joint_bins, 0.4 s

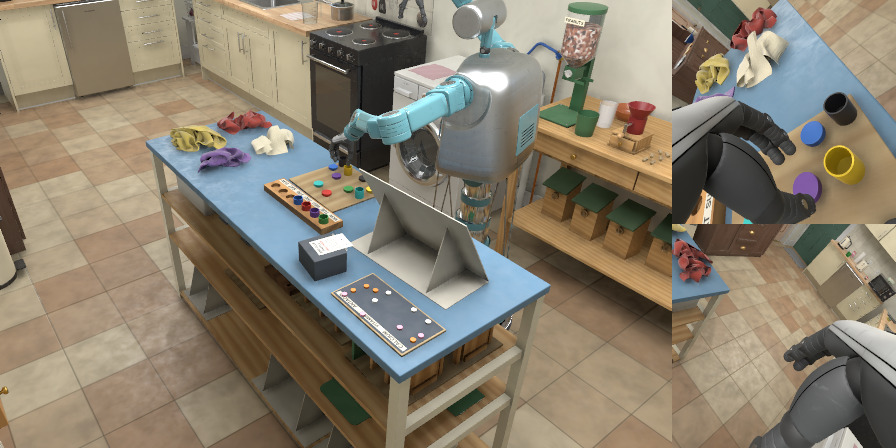R joints 114 38 -55 89 75 -113 44, 489 -231 488, 0 0 -100, 100 0 0, 96, tips 15 -12 123, 21 106 124, 4 106 125. L joints 80 89 -96 127 48 -46 50, 405 372 85, 0 1 -100, -100 8 0, 43, tips 15 -18 124, 24 -75 125, 7 -76 126. Torso joints 367. Base. Camera -790 1971 1090, 51 -67 -55, -79 -61 0

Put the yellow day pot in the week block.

127 128 128 129 128 128 128 255 128 128 128 128 128 128 128 128 128 153 112 88 130 106 134 145 114 128 128 128 128 128 128 128 128 128 129 128 128 128
